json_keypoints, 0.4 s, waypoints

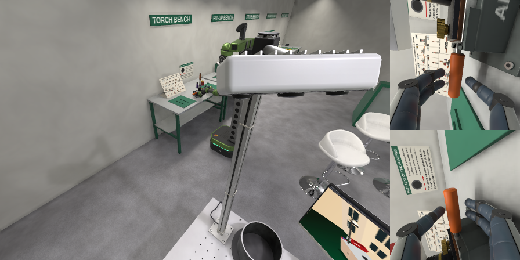R 600 -125 834, 96 -5 -27, -27 4 -96, 37, tips 0 -28 146, 12 26 147, -12 27 147. L 600 140 838, 97 -1 -23, -23 0 -97, 38, tips 0 28 145, 12 -27 147, -12 -27 147. Base. Camera -886 1934 1866, 51 -62 -59, -77 -64 1
{"right": {"points": [484.4, -118.9, 867.0, 607.5, -125.9, 862.0, 592.0, -123.7, 806.8], "thumb": [0.0, -27.9, 145.8], "index": [11.5, 26.4, 146.7], "middle": [-11.5, 26.8, 146.5]}, "left": {"points": [482.9, 141.5, 865.7, 593.1, 139.8, 810.3, 606.3, 139.6, 866.4], "thumb": [0.0, 28.1, 145.3], "index": [11.5, -26.7, 146.8], "middle": [-11.5, -26.6, 146.8]}, "base": [0.0, 0.0, 0.000]}

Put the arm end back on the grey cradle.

{"right": {"points": [411.0, -126.6, 906.5, 534.1, -133.3, 901.7, 518.7, -131.2, 846.4], "thumb": [0.0, -27.8, 145.9], "index": [11.5, 26.8, 146.8], "middle": [-11.5, 26.5, 146.6]}, "left": {"points": [408.2, 152.4, 902.3, 518.4, 150.8, 846.7, 531.6, 150.5, 903.3], "thumb": [0.0, 28.6, 145.4], "index": [11.5, -27.0, 146.9], "middle": [-11.5, -26.9, 146.9]}, "base": [0.2, 0.0, 0.000]}
